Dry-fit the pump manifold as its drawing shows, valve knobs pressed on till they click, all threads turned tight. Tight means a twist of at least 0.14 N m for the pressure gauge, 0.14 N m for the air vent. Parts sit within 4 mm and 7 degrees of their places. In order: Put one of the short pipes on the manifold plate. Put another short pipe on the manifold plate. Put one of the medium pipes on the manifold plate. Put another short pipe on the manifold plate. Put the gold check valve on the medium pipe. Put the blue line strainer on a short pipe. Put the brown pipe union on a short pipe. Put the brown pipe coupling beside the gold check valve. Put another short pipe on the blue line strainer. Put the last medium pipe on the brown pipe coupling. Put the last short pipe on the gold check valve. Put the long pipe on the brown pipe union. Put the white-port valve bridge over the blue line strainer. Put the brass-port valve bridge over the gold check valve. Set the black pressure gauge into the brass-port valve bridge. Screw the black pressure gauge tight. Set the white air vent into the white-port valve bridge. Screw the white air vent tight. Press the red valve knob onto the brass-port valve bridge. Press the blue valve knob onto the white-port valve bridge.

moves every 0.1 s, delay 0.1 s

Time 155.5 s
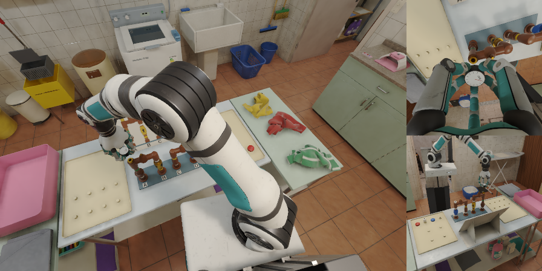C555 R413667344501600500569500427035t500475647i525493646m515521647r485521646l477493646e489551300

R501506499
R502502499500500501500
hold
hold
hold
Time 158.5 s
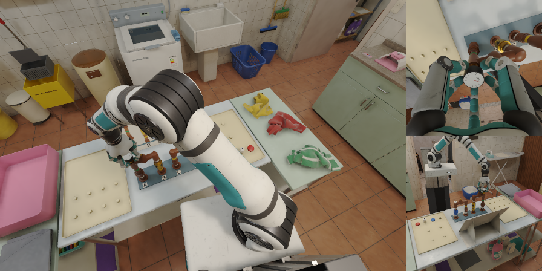C555 R414680344500600500569500427049t500467647i532490647m519526647r481526647l470491646e485555302

Rt500503500i498500500m498498500r501498500l501500501
Rt500505500i495501500m497496500r503496500l504501500
R501498499500501500500t500505500m497496500r503496500l505502500
Rt500505500i495502500m497495500r503496500l505502500
R501499499500502500500t500505500i495502500m497495500r503496500l505502500
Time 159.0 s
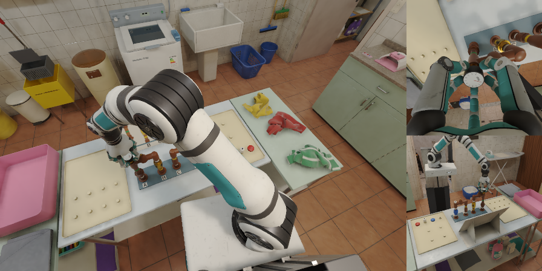C555 R414679344500600500568500427040t500472647i528491647m516523647r483523647l473491647e485555302

R501499499500504500500t500501500i495502500m497495500r500499500l505502500
R502499499500510500500t500500499i495502499m499499499l501500499
R502500499500526500500t500505498i495501498m496495497r504494497l506501497
R501500499500542501500t500510496i491503495m493491495r507490495l511503495
R501499499500550501500t500510496i491503495m493491495r507489495l512503495
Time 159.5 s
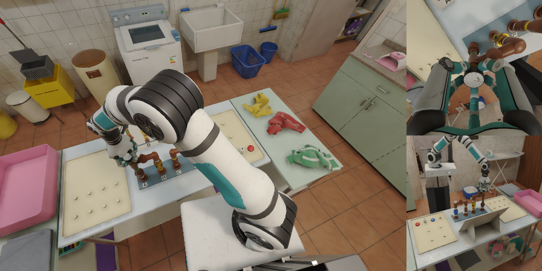C555 R413680344500600500536500407037t500473647i525492647m515520647r484522647l474492647e484555302

R502499499500551500500t500511496i489504495m491489494r508488494l514504494
R501499499500551500500t500511495i487504494m491488493r508487493l515504493
R501499499500551500500
R501499499500552500500
R501499499500552500500
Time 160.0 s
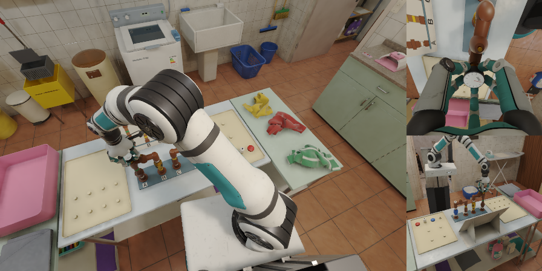C555 R414680344500600500444500417036t500474647i524492646m515520647r485522646l475492646e484555302

R501499499500551500500
R501499499500551500500
R501499499500551500500
R501499499500551500500
R501499500500552500500
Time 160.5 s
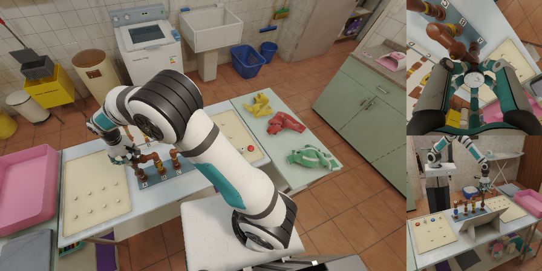C555 R413680344500600500400500499036t500474647i524492646m515520647r485522646l475492646e484556302

R501499500500552501500
R502498499500551501500
R502498499500551500500
R501499500500551500500
R501499500500551500500
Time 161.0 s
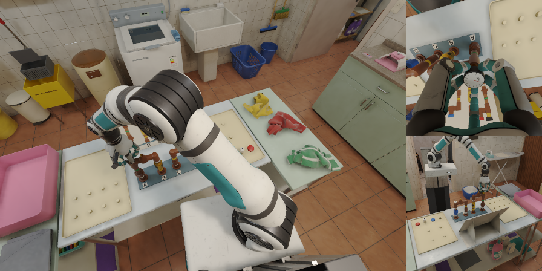C555 R413680344500600500435500576036t500474647i524492646m515520647r485522646l475492646e484556302

R502499499500552500500
R502499499500552501500
R502499499500551501500
R501499500500551500500
R501499499500552500500
